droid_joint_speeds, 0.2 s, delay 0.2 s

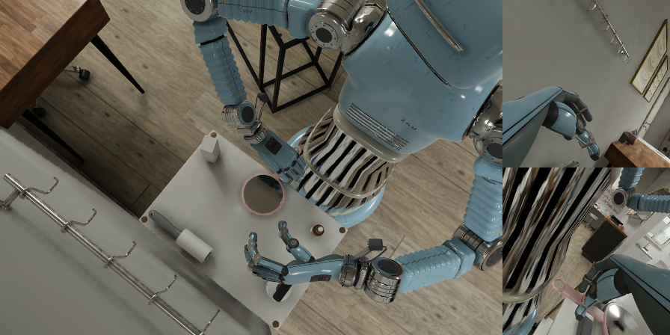R joints 16 73 -68 118 -78 25 101, 216 -137 772, 0 -2 -100, 0 100 -2, 30, tips 16 66 127, 25 112 127, 6 112 127, -11 113 122, -28 116 106. L joints 20 33 -20 118 85 -40 29, 440 -49 1094, -38 -86 -33, -87 46 -19, 51, tips 16 -55 128, 25 -123 127, 6 -123 127, -11 -124 122, -27 -127 106. Torso joints 448. Camera 518 -40 1994, -18 -14 -97, -61 80 0

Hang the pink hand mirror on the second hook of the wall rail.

[0.03, -0.06, 0.02, -0.11, 0.17, 0.15, -0.05, 0.81, -0.001, 0.023, 0.001, 0.000, -0.026, 0.000, 0.000, -0.026, 0.005, 0.000, -0.026, 0.000, 0.000, -0.023, 0.000, -0.01, 0.00, 0.00, 0.01, 0.00, 0.00, 0.00, 0.53, 0.000, 0.000, 0.000, 0.000, 0.000, 0.000, 0.000, 0.000, 0.000, 0.000, 0.000, 0.000, 0.000, 0.000, 0.000, 0.000]
